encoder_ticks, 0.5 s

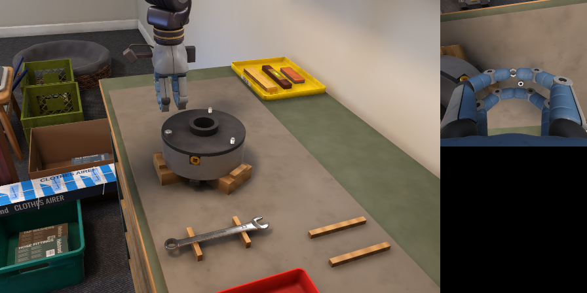R joints -36 32 90 0 58 -49, 795 355 77, 0 0 -100, 8 100 0, 7, tips 18 -12 131, 18 11 131, -18 6 130, -18 -5 130. Torso joints 293. Base. Camera 617 -377 483, 31 77 -56, 94 -35 4
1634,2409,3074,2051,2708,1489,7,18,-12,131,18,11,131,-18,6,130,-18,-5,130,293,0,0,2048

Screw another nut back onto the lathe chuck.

1712,2361,3061,2051,2771,1418,0,18,-3,126,18,-2,123,-18,-5,123,-18,7,123,293,0,0,2048
